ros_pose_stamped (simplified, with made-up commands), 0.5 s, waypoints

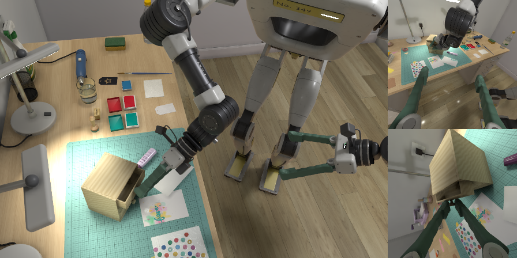R 768 -257 114, 69 -45 -57, -65 -2 -76, 13. L 580 87 259, 7 -88 -48, -100 -6 -5, 124. Camera 1182 35 993, -60 -22 -77, -39 92 5
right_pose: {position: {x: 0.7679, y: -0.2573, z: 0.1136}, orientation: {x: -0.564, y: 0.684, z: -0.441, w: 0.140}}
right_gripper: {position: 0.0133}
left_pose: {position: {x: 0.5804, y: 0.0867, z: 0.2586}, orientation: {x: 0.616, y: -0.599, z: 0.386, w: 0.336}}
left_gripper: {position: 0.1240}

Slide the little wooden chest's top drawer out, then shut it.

right_pose: {position: {x: 0.7694, y: -0.3004, z: 0.1104}, orientation: {x: -0.565, y: 0.684, z: -0.440, w: 0.140}}
right_gripper: {position: 0.0108}
left_pose: {position: {x: 0.5809, y: 0.0865, z: 0.2585}, orientation: {x: 0.616, y: -0.599, z: 0.386, w: 0.335}}
